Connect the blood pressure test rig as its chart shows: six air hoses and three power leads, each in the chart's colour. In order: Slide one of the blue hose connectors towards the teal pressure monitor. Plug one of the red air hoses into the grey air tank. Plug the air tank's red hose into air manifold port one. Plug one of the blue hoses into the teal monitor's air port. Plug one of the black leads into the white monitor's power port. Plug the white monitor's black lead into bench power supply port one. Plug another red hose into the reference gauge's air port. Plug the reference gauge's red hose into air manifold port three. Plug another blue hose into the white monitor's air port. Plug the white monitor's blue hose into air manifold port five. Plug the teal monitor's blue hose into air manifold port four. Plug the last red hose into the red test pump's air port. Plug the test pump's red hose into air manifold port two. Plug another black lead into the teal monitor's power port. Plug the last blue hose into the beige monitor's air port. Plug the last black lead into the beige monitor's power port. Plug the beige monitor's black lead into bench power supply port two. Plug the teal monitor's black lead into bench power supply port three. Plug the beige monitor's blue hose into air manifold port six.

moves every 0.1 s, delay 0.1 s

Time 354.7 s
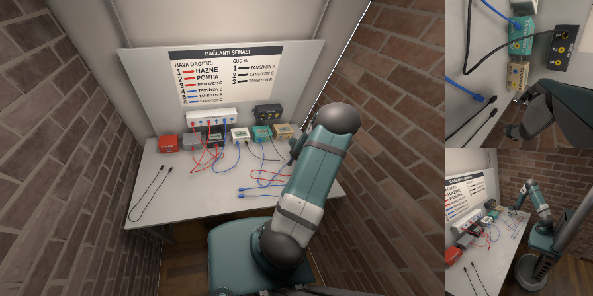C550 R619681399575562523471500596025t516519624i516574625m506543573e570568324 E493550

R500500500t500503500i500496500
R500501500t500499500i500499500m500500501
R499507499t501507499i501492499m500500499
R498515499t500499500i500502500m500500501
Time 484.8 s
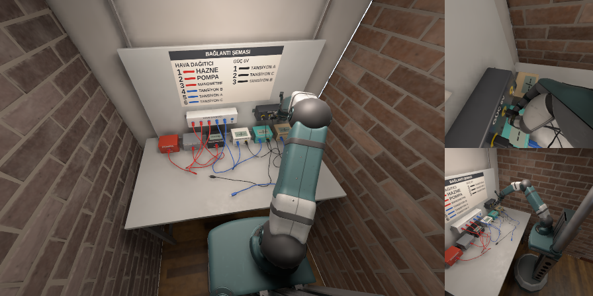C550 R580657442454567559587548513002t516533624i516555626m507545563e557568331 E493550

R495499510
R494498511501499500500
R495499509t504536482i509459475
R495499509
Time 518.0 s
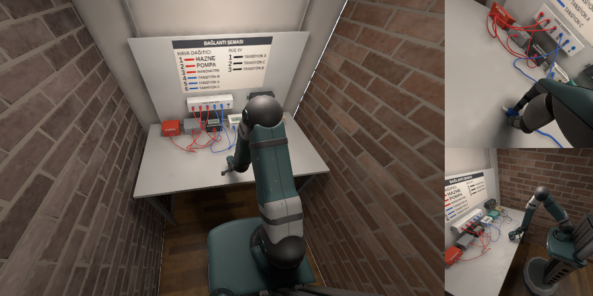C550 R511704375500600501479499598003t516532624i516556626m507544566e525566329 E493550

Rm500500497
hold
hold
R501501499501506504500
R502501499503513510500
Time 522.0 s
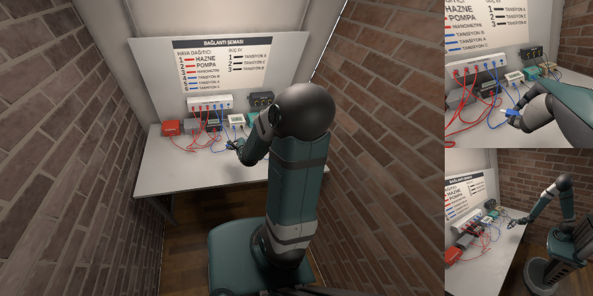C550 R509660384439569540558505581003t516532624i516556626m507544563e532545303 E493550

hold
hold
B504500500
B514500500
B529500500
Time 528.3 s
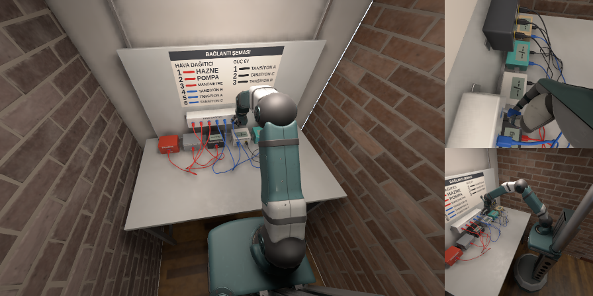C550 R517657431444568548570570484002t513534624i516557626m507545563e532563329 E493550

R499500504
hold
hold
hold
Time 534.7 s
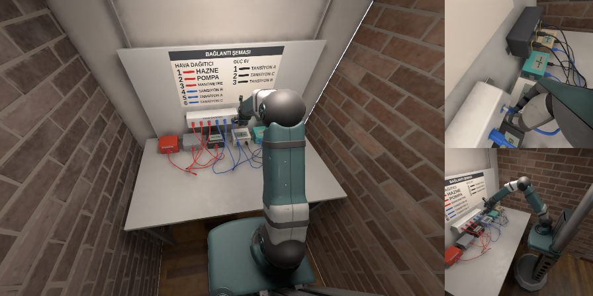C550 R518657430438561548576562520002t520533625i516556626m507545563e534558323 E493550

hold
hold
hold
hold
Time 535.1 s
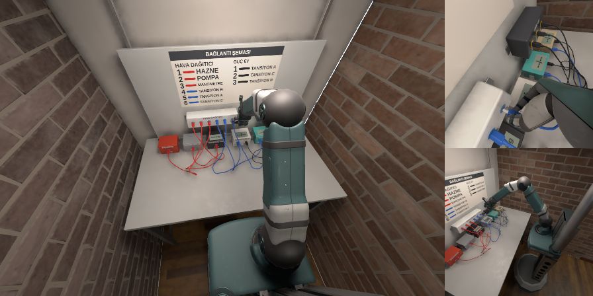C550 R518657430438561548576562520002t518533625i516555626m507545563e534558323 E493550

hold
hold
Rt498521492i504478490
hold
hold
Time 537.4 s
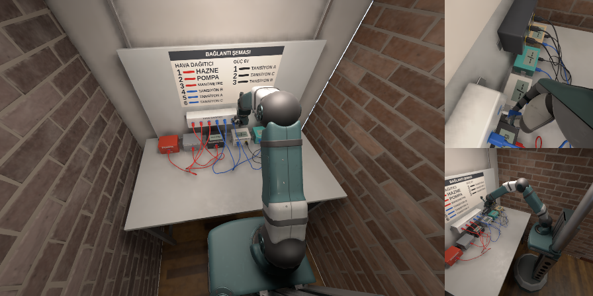C550 R518657429440570540575566498003t515532624i517555626m507545563e533562327 E493550

R500500500494503500500
R500500500497501500500i502486495
hold
Rt502513496i502487495
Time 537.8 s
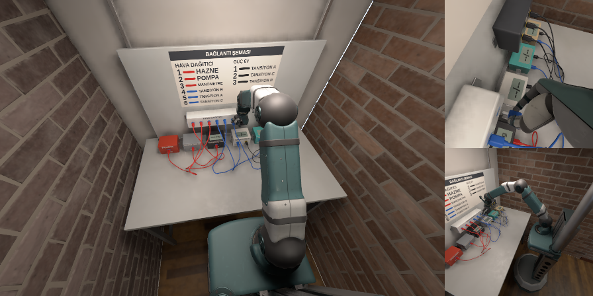C550 R518658429441572537575566493003t515532625i516556626m507545563e533564328 E493550

hold
hold
hold
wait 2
R500501501
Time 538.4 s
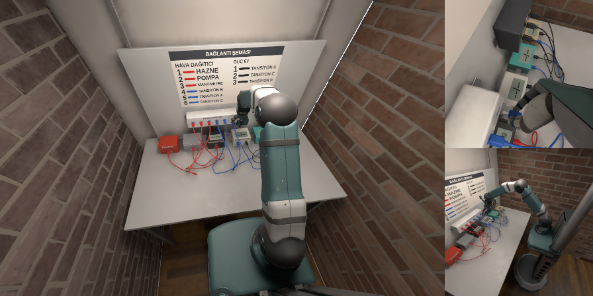C550 R518658429441572537575566493003t515532625i516555626m507545563e533564329 E493550

hold
R500502502
R500501503
R499501503
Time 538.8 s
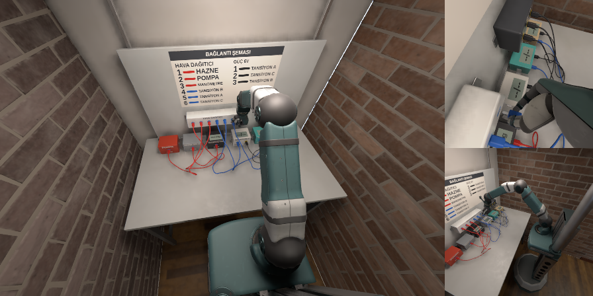C550 R518658430441572537575566493003t515532625i516555626m507545563e533565329 E493550

R499500503
R500499503
R500499503
R500501503499500500500
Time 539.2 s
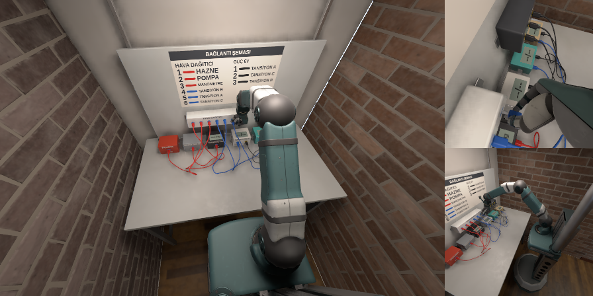C550 R518658431441572537575566493003t515532625i516555626m507545563e533565330 E493550

R499501502497500500500
R499499503495500499500
R499498505493499499500
R499497507491499499500
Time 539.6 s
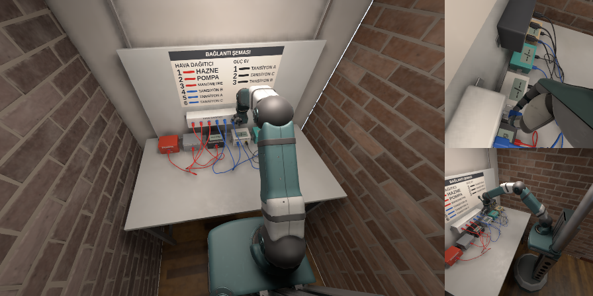C550 R518658432441575531576564489003t514532624i516556626m507545563e533569333 E493550

R498496508490499499500
hold
Rt506512496
R499500501500500500500
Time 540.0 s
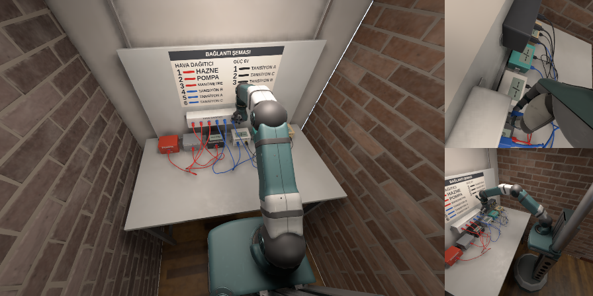C550 R518657433442578524576563484003t513533624i516556626m507545563e532574337 E493550

R499500502
hold
hold
hold
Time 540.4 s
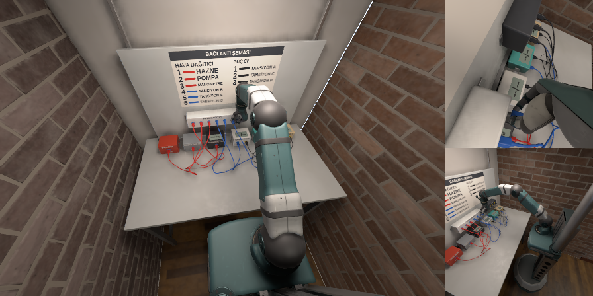C550 R518657433442578524576563484003t513533624i516556626m507545563e532574337 E493550

hold
Rt506512497
hold
hold
R500501500
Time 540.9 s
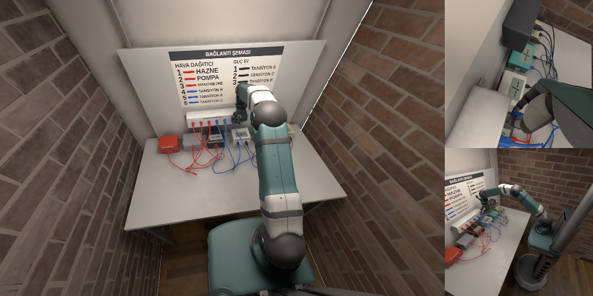C550 R518657433442578524576563484003t513533624i516556626m507545563e532574337 E493550

R500501498
R500501496
R500500496
R501499497
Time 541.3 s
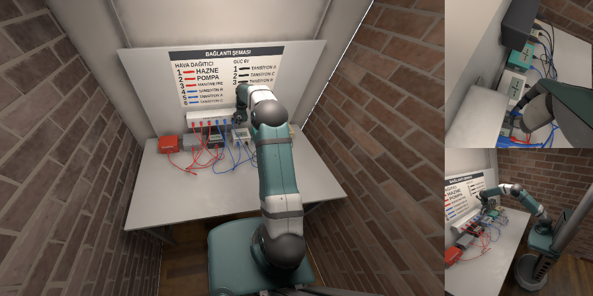C550 R518657431442578524576563484003t516532624i516556626m507545563e532572336 E493550

hold
hold
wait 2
R499498500
R498497500
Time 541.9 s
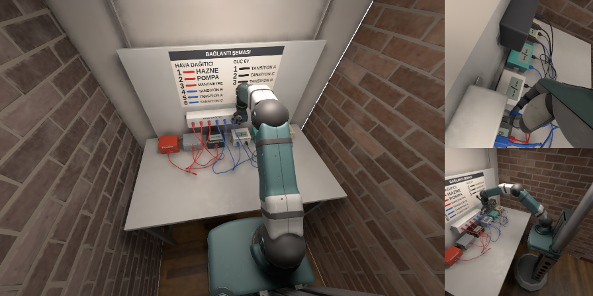C550 R518657431442578524576563484003t517532624i516556626m507545563e532572335 E493550

R498497501500499500500
R498498501
R499499502
R500499502
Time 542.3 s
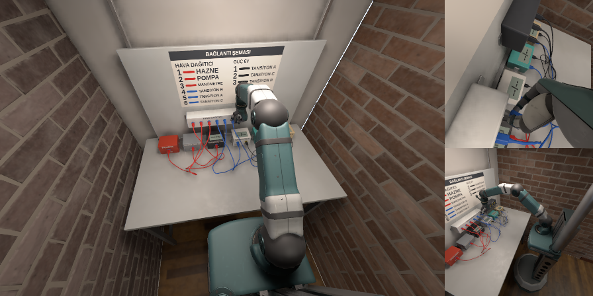C550 R517656432441578523576563484003t517532624i516556626m507545563e532572336 E493550

R500501502501499500500
R500502502504498500500
R501503502509496500500
R502502501514493500500
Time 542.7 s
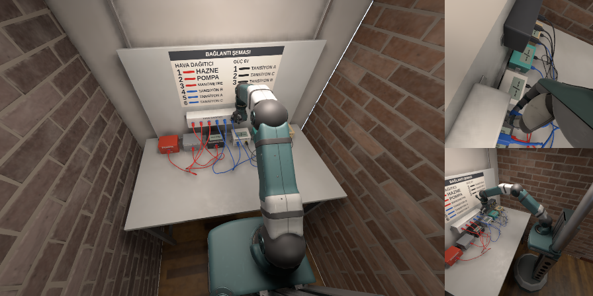C550 R517656433441577525577563489003t517532624i516556626m507545563e532570334 E493550

R501503502517491499500
R501503504518492499500
R500502504512495499500
hold
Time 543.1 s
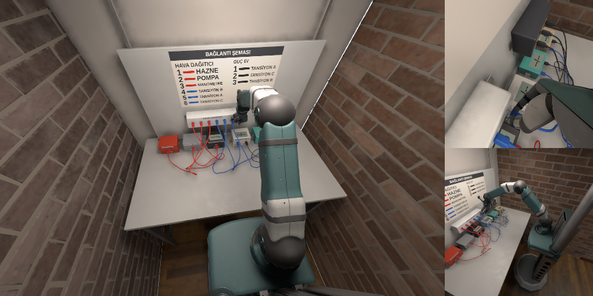C550 R517657434438570536577562513003t516532624i516556626m507545563e533564329 E493550

Rt501513496
hold
Rt501510498i502490497
Rt501503499i501497499
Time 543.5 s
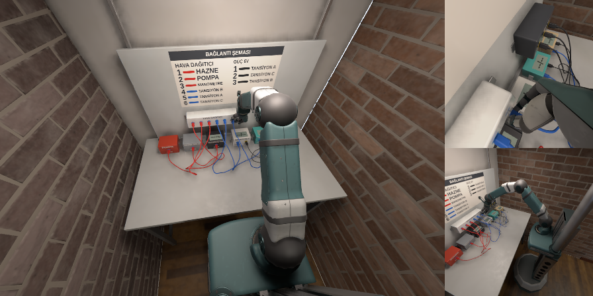C550 R517657434438570536577562514003t516532624i516556626m507545563e533564329 E493550

Rt501499500i500501500
Rt501496500i500503500
Rt501495500i499504500
Rt500492500i499511499m500498503
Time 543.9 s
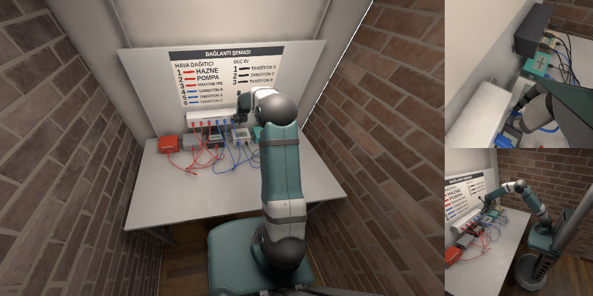C550 R517657434438569536577562514007t517530624i516559626m507545563e533564329 E493550

Rt499497500i499509499m500498505
Rt499500500i500506499m500499508
Rt499502500i500501500
Rm500500504
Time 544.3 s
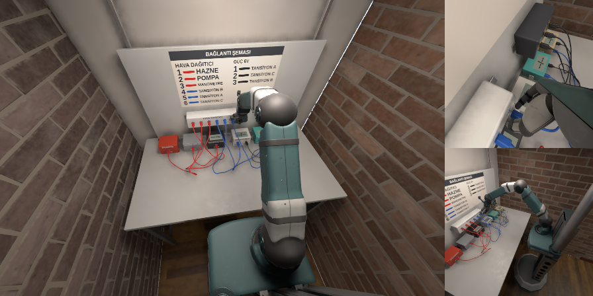C550 R517657434438570536577562514014t516526624i515568625m507543569e533564329 E493550

R500500499m500500502
R500500498501501501500m500500502
R500499496502503502500
R500499493503505503500m499501502
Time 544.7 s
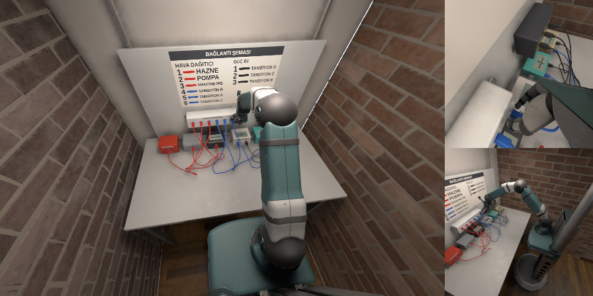C550 R517657434438569538577562514013t516527624i515567625m507543573e533563328 E493550

R500500492504506503500
R500500494503505503500
R500500496502504502500
R500500498
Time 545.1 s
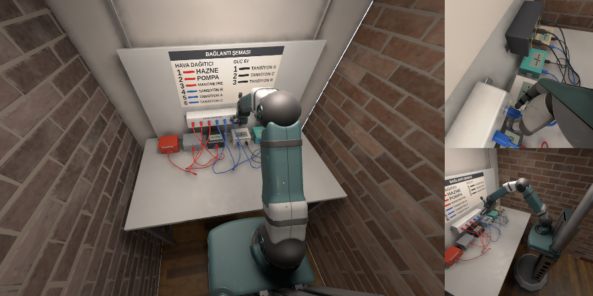C550 R517657431438564546576565511014t516527624i515567625m506544574e533560325 E493550

hold
hold
Rt500505500i500495500
hold
Ri500495500
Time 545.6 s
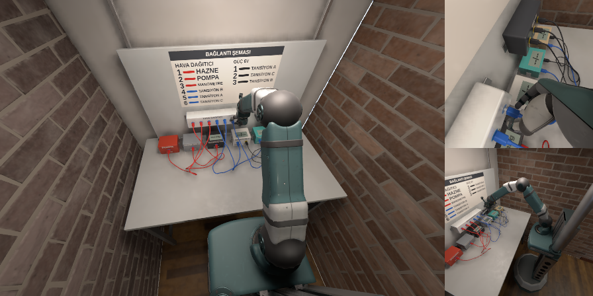C550 R517657431439564547575565510011t516529624i515565626m506544574e533560325 E493550

Rt499504500i500494500
Rt499504500i500495500
Rt499504500i500498500
Rt500504500i500500499
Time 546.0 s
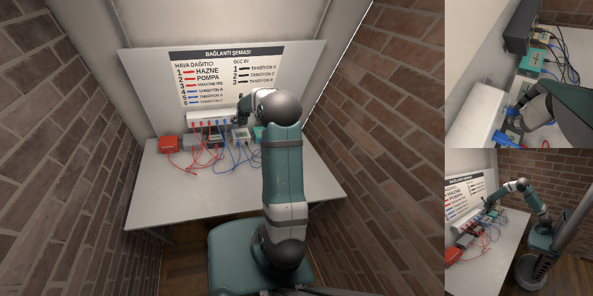C550 R517657431439564547575565510004t515534624i515561626m506544574e533560325 E493550

Rt501503499i501494498
Rt501509497i502487496m500500497
Rt501514495i503481494
Rt501516494i503482494m500500497
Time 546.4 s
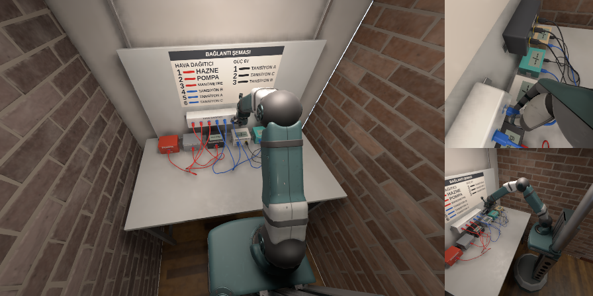C550 R517657431439564546575565510002t515535624i516559625m506544573e533560325 E493550

Rm500500497
Rm500500497
Rm500500497
Rm500500497
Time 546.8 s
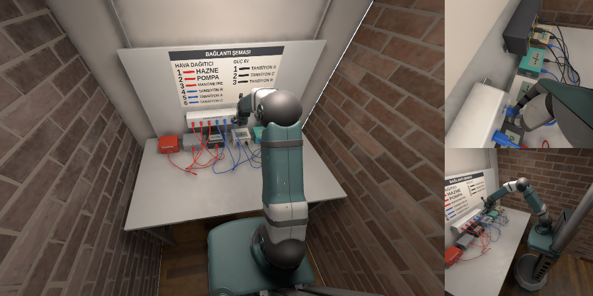C550 R517657431439564546575565510001t515535624i516558626m506544568e533560325 E493550

hold
Rm500500497
hold
Rt502516494m500500497
hold
Rm500501497
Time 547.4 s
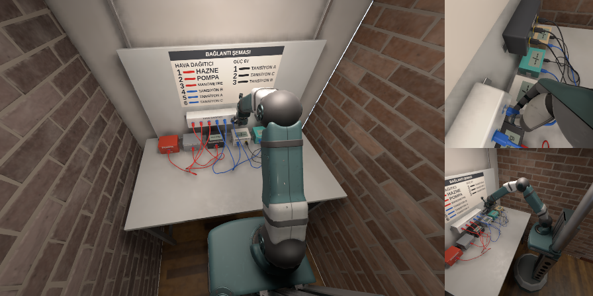C550 R517657431439564546575565510001t515535624i516559626m506545564e533560325 E493550

hold
R499500500
hold
hold
hold
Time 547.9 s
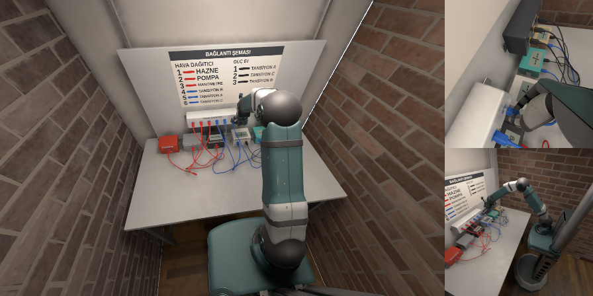C550 R517657431439564546575565510002t515535624i516559626m506546562e533560325 E493550

R498499503500497499500t502520492i504479491m500499501
R498498506500494497500t504531485i507468483
R497497508t505536481i508462478
R496497510i507461477
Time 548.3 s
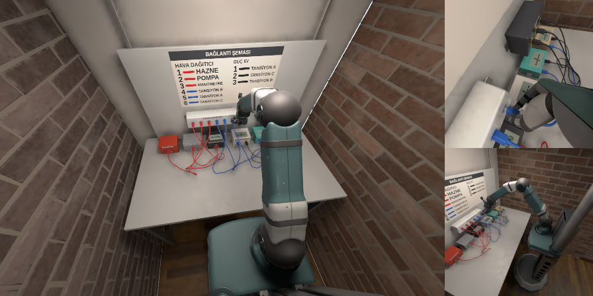C550 R517657432438566543576563514000t515537623i516559626m506545563e533561327 E493550

R495498509
R494498510
R494498510t506535481m500501499
R495498508
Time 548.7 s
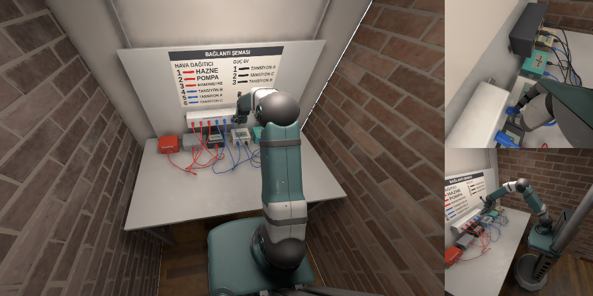C550 R516657434438566542576563513000t515537623i516559626m506545563e533562328 E493550

hold
hold
R497500505
R499501502
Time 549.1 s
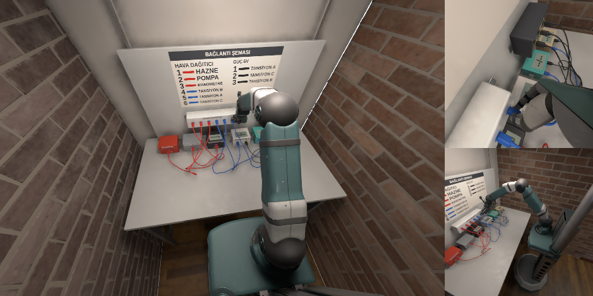C550 R516657434438566543576563513000t514538623i516559626m506546562e533562328 E493550

R500501500
R500501499
R500501499
hold
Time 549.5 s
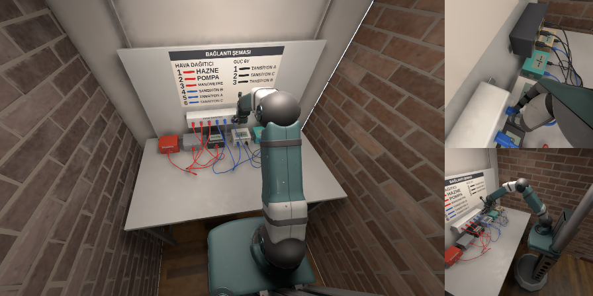C550 R517657433438565543576563514000t516537623i516559626m506546562e533561326 E493550

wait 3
R500501499
hold
hold
Rt502528487i506470485
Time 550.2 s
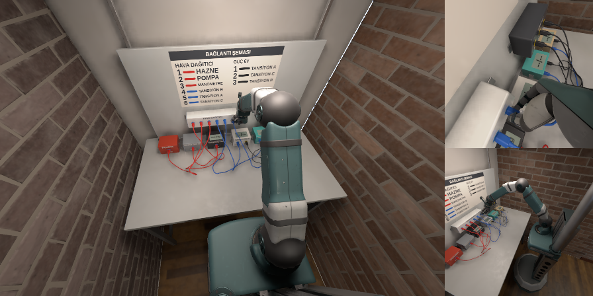C550 R517657433438565543576563514000t516537623i516559626m506546562e533561326 E493550

Rt501510497i502489497
Rt500499500i500501500
Rt500497500i500503500
Rt500496499i499505499
Rt499489500i499510499m500499505
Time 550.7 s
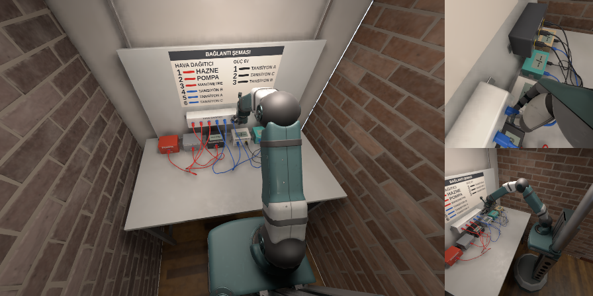C550 R517657433438565543576563514005t516534624i516561626m506546562e533561326 E493550

Rt499489500m500498507
Rt499493501i499505500m500497506
Rm500499505
Rt500501500i500499500m500501504
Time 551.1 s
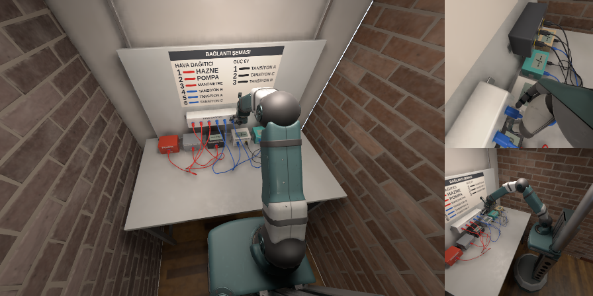C550 R517657432438565543576563514018t515524624i515570625m506543569e533561326 E493550

R501499499t500501500m500501504
R506494493
R511490485500501500500m500500502
R514487471500502500500
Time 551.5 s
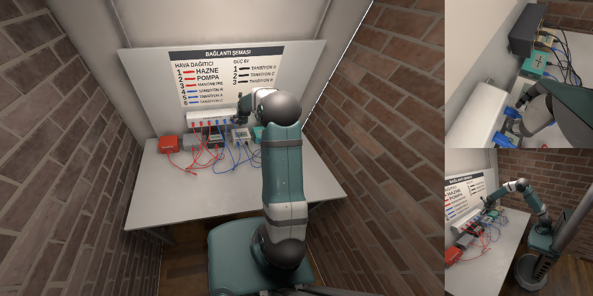C550 R519656430438566543577563514017t515524624i515570625m506543573e534559323 E493550

R512488460500503501500m500500501
R497492457503507505500
R478498461506512510500
R460503472509516516500
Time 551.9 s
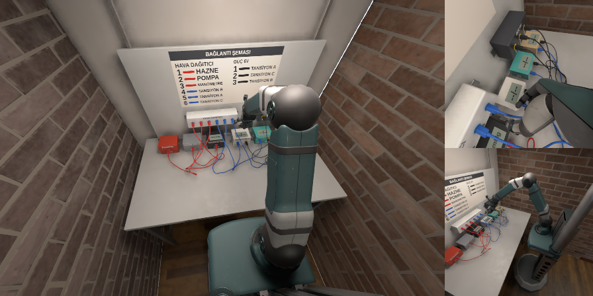C550 R520651415439561551574566510017t515524624i515569625m506543574e534549310 E493550

R449505483510518521500
R444507489510518524500
R443508493508517526500
R450510501506514524500
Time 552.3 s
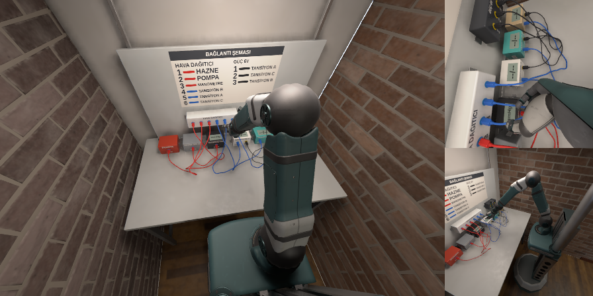C550 R499653409441532574552585504017t515524624i515569625m506543574e527548308 E493550

R460512509504510519500
R474511514502506512500
R487509513501503505500
R495505507
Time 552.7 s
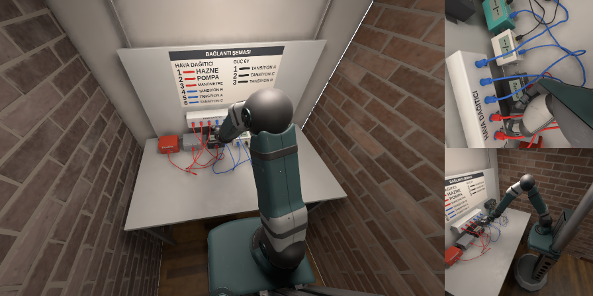C550 R486656413446515583531595503017t515524624i515569625m506543574e521554315 E493550

hold
R499500500500500500500
R500500500
R500500501
R499500503
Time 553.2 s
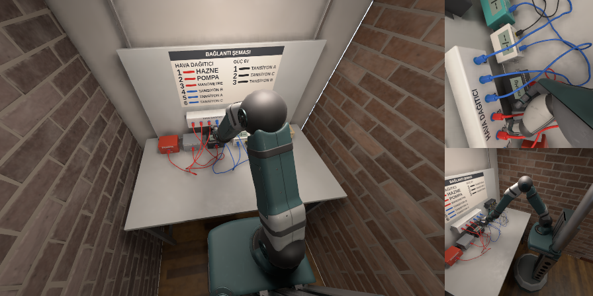C550 R485657414446514583530595503017t515524624i515569625m506543574e520554316 E493550

R498500507501500500500
R497501511
R496501514501499500500
R495501515
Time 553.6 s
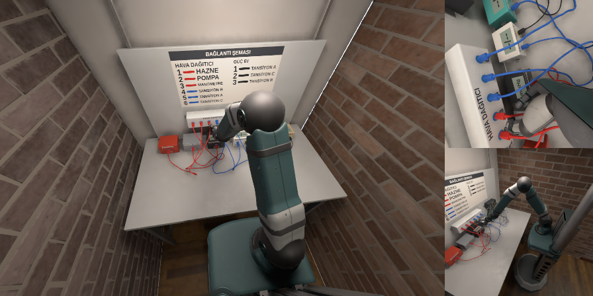C550 R484657418446514583530595504017t515524624i515569625m506543574e520557318 E493550

R494501515501499500500
R494501514
R495501512
R496501509
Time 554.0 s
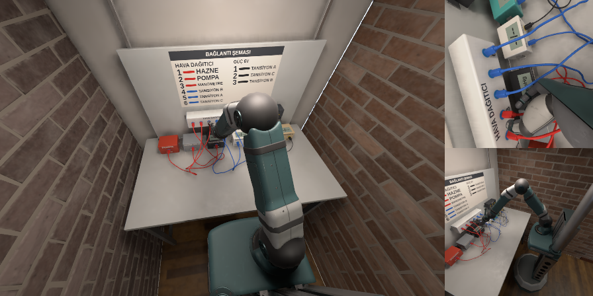C550 R481658424445513583531595506017t515524624i515569625m506543574e518560321 E493550

R497501506
hold
Ri500499500
hold
